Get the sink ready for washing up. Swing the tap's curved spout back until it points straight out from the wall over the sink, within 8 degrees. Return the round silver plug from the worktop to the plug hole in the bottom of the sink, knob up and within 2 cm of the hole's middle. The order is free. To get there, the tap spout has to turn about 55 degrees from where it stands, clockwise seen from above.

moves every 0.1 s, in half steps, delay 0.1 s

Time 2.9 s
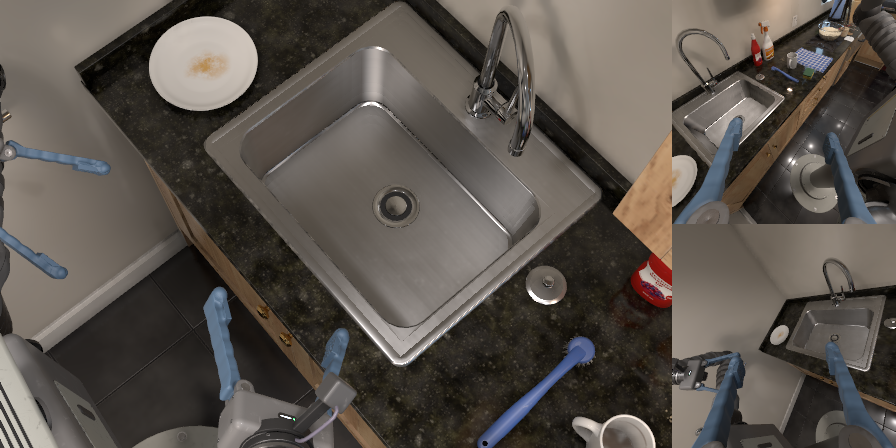C568 R482724315495549587588544481124e537755236 L419755354576563483468513406124e362777419

hold
L513504506
L532510514
L562520526
L590530537
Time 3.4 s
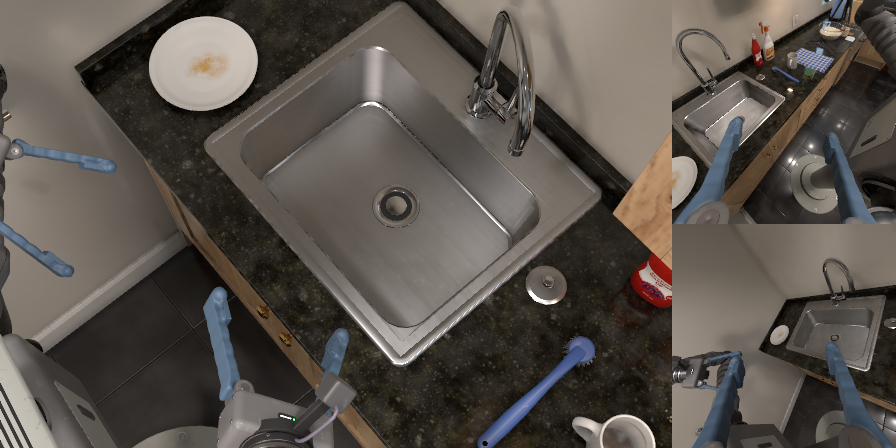C568 R482724315495549587588543481124e537755236 L423756356576563483468513406124e363780419

L612538544500496500500e527548499
L624542548499492502497e536542500
L629546544499488502500e545532501
L631548540498484503493e552524501
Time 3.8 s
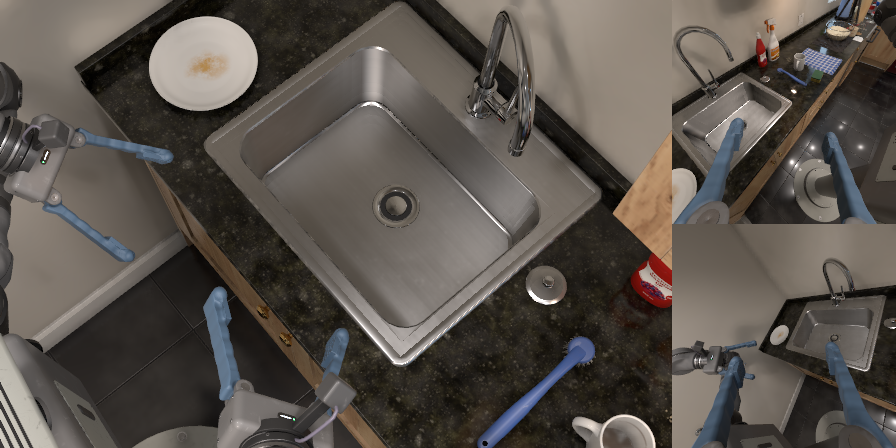C568 R482724315495549587588543481124e537755236 L440762362576564484470512406121e366785419

L632550536496482502500e559520501
L632552531496480502493e568518499
L633554527496480502500e574518496
L633554522498480503494e581518493
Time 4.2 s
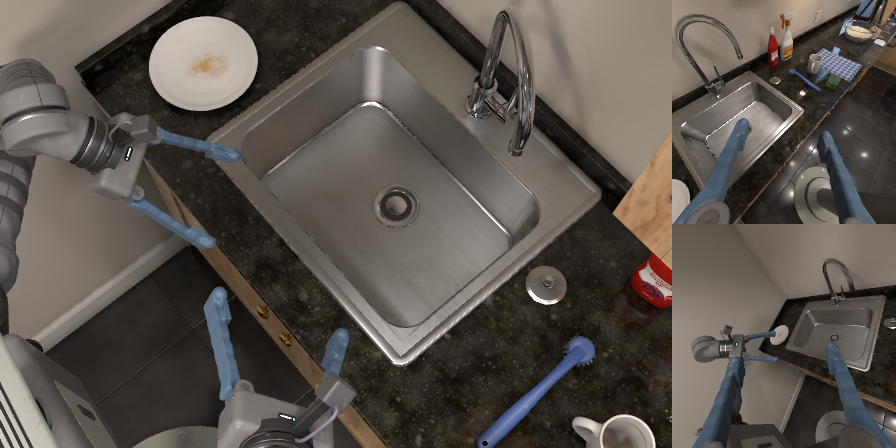C568 R482724315495549587588543481124e536755236 L464772369575566491480509403107e378790419

L634556518498478503500e589516489
L634558514498478503493
L633560508496476502500
L633560505496478502493e587506480
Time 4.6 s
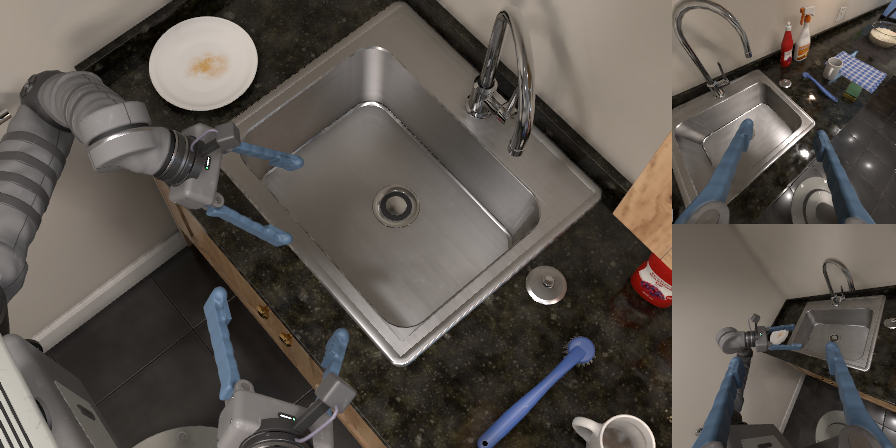C568 R482724315495549587588543481124e536755236 L484780371574567497490507401094e390792417

L631562500496476502500e579488482
L633562498496478502494e573468483
L630564494495476504500e573458483
L629564493495478504493e576452478
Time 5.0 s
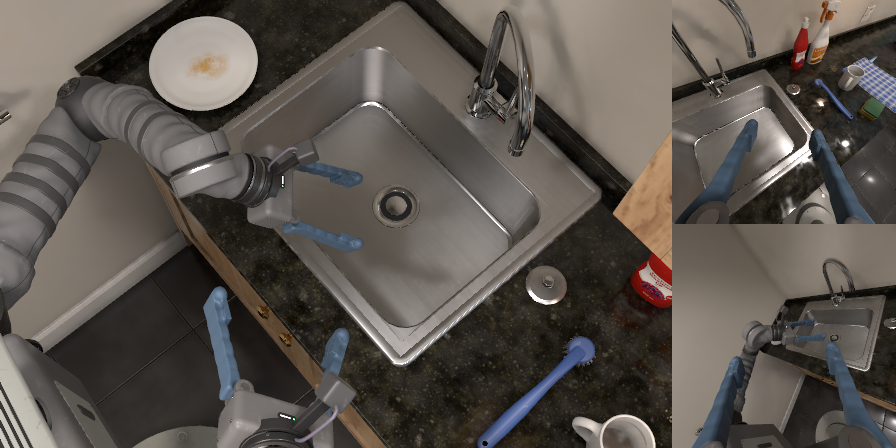C568 R482724315495549587588543481124e537755236 L508792371571570506504504400081e406789414

L629566489495478504500e581450471
L629568486498478503493e586448463
L628570483498478503500e591448456
L625570481496478502494e594460447
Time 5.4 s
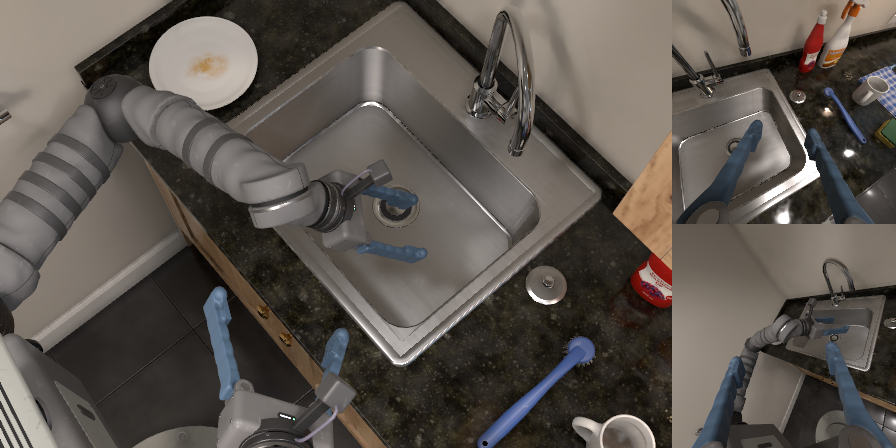C568 R482724315495549587588543481124e536755236 L529804369568572513516503401067e420781408

L624570478496480502500e595464438
L622572477496480502494e597476427
L622574474496482502500e600484417
L620576473496482502500e596492408
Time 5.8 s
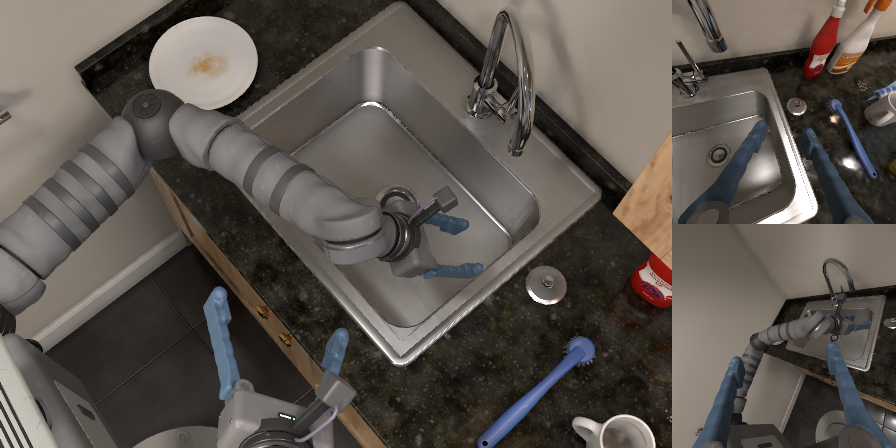C568 R482724315495549587588543481124e536755236 L549816366564574519527501404055e437776397

L617576474496484502500e593508401
L612576478497488501500
L596568484500492500500
L573558490500496500500
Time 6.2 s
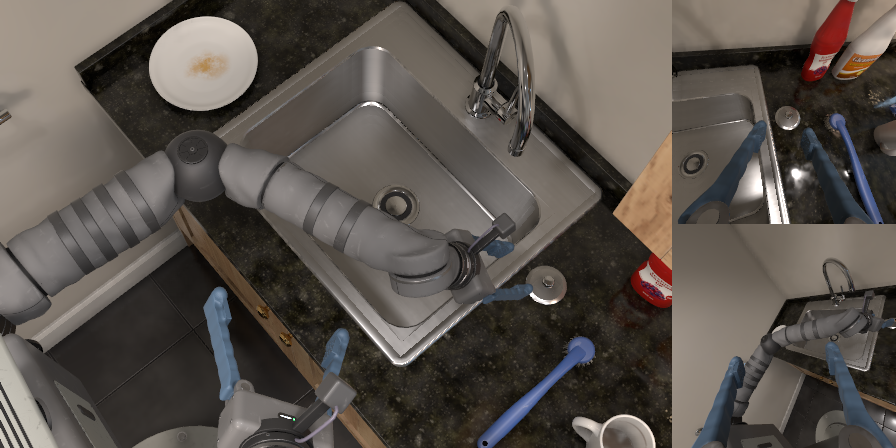C568 R482724315495549587588543481124e536755236 L568829362561576522534500406055e451779380

L547538497
L524520499
hold
hold
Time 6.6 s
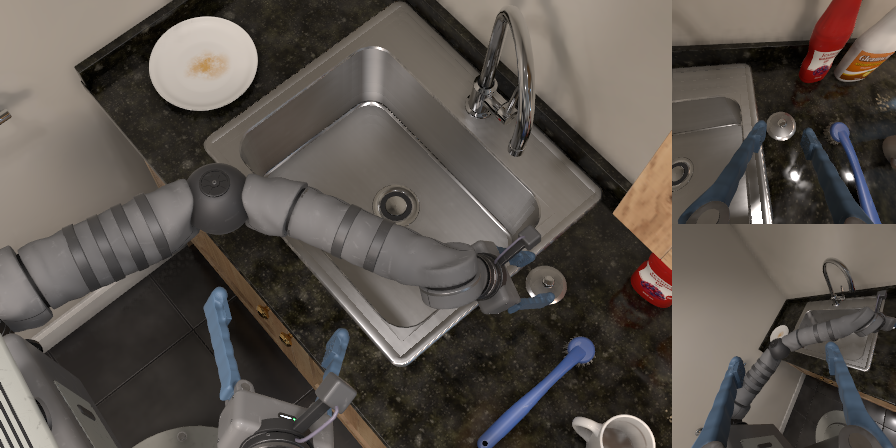C568 R482724315495549587588543481124e537755236 L574834361561576523535500406055e455782374

hold
hold
L513516509500500500496
L528532516500500500490
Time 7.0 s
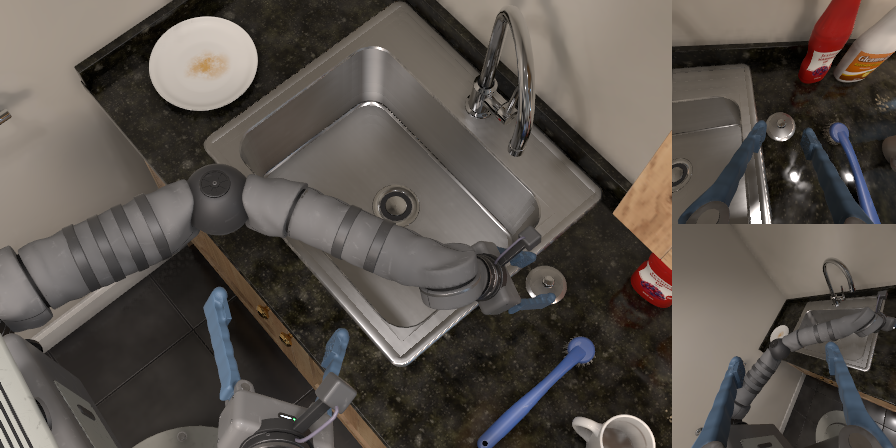C568 R482724315495549587588543481124e537755236 L574834361561576523535500406055e455782374

L543554521
L548562522500500500487
L543556518
L532544514
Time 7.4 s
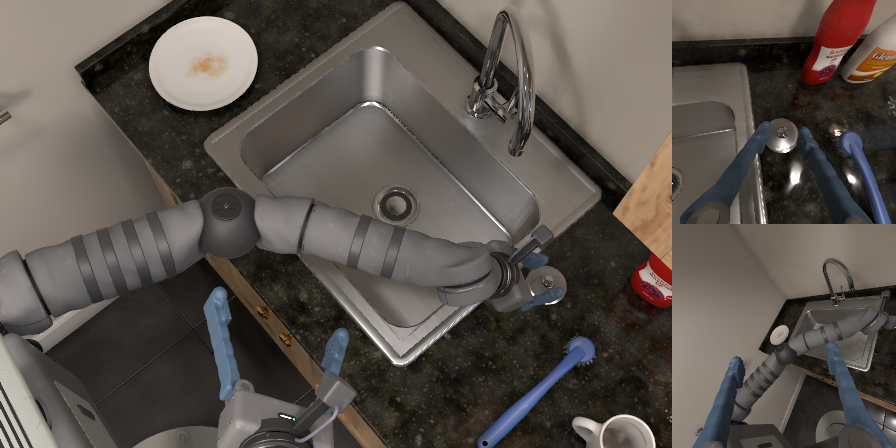C568 R482724315495549587588543481124e536755236 L581843365561576522534500406042e459787363

L518526509
hold
hold
L502500501501498498472
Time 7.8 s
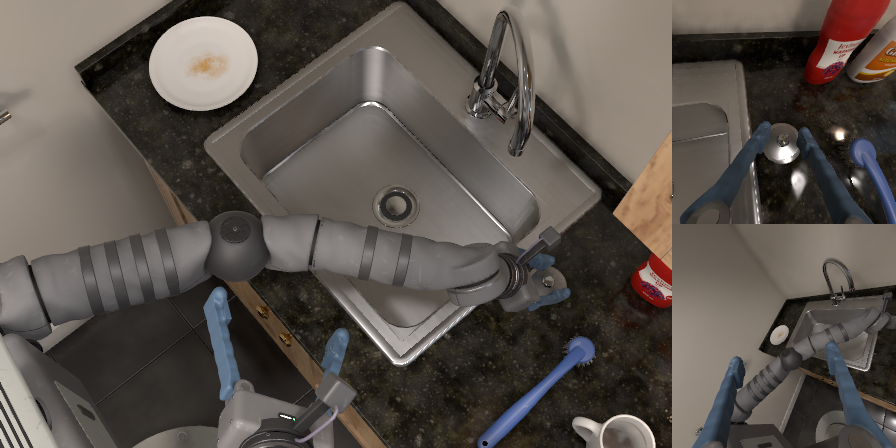C568 R482724315495549587588543481124e537755236 L584846366561576523534500406042e461789359

L500500500
hold
hold
hold
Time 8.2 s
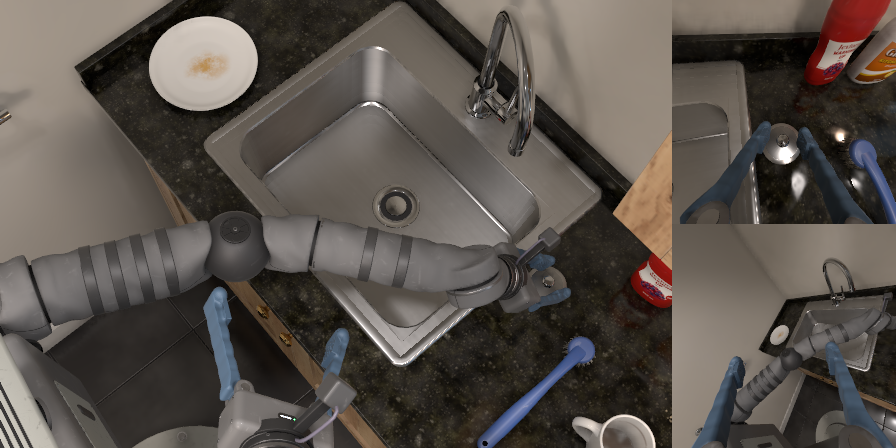C568 R482724315495549587588543481124e537755236 L584846366561575523535500406042e461789359

hold
hold
hold
hold
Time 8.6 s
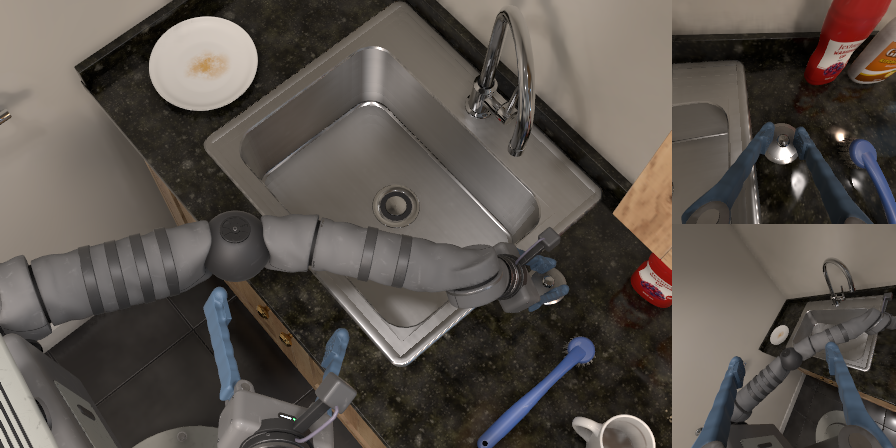C568 R482724315495549587588543481124e537755236 L584846366561575523535500406020e461789359

hold
hold
L500500500500500500492
hold
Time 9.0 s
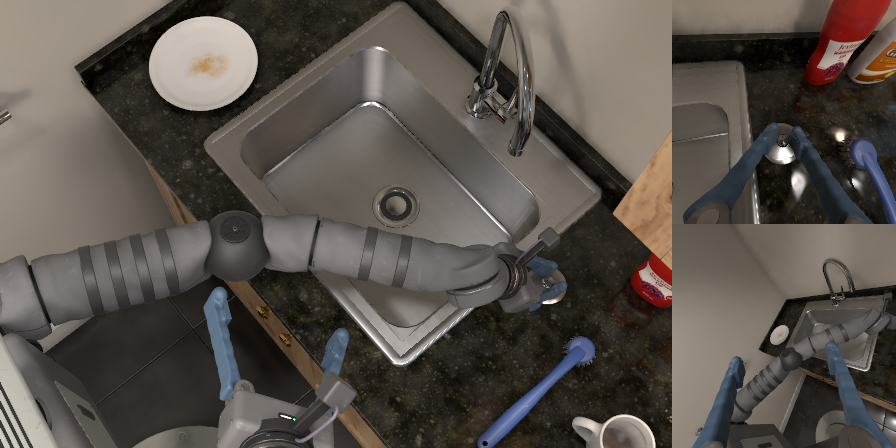C568 R482724315495549587588543481124e537755236 L584846366561575523535500406019e461789359

hold
L497478501
L491458506
L469434518500502500500
